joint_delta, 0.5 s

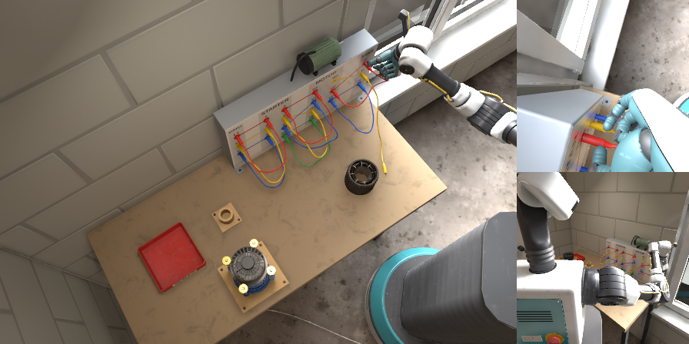R joints 36 47 80 35 -99 145, 532 -580 225, 77 13 -62, -51 -45 -73, 11, tips 17 29 106, 17 66 108, 7 44 74, -10 40 66, -21 39 61. Torso joints 422. Base. Camera 642 347 1418, 13 -37 -92, -97 -23 -5

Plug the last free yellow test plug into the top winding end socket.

R398614695667463528501t500500500i499500500m500500500l500500500 B500500500
